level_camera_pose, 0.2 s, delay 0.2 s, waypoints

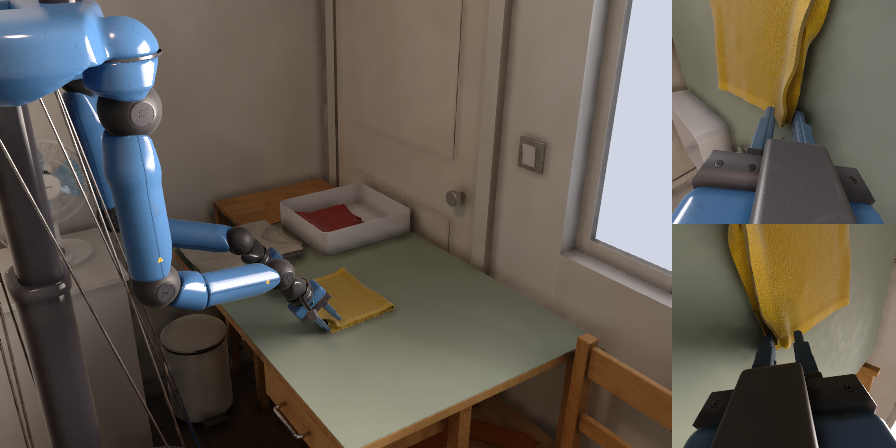R -33 920 1448, 53 79 32, 70 -61 37, 28. L -154 920 1638, 53 79 31, -69 61 -38, 28. Base. Camera 949, -1 41 91, 100 2 0
R492730612553579532570439537028 L462730659553579531431561462028 B500500500

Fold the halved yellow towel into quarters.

R488726609552579531570439537035 L458726657552579531430561462036
